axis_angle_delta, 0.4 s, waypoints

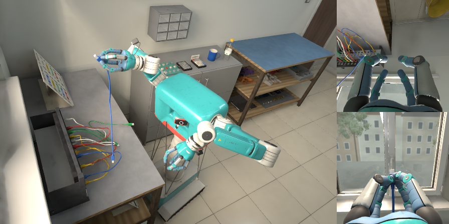R 577 -52 687, 93 -24 28, 1 -73 -68, 2, tips 0 -1 120, 7 0 123, 0 14 122, -16 0 122. L 475 294 325, 54 -21 -82, -30 85 -42, 35, tips 0 24 123, 25 0 123, 0 -24 123, -24 0 123. Base. Camera 993 662 1164, -58 -49 -66, -73 67 14

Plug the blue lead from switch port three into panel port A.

right position: 0.0 0.0 0.0; gripper: 0.0; thumb: 0.0 1.3 -0.9; index: -2.6 0.0 -2.1; middle: 0.0 -2.5 -1.7; ring: 2.6 0.0 -1.7
left position: 0.0 0.0 0.0; rotation: -0.06 0.49 0.87 0.6; gripper: 3.6; thumb: 0.0 0.0 0.0; index: 0.0 0.0 0.0; middle: 0.0 0.0 0.1; ring: -0.1 0.0 0.0
base: 0.0 0.0 0.0
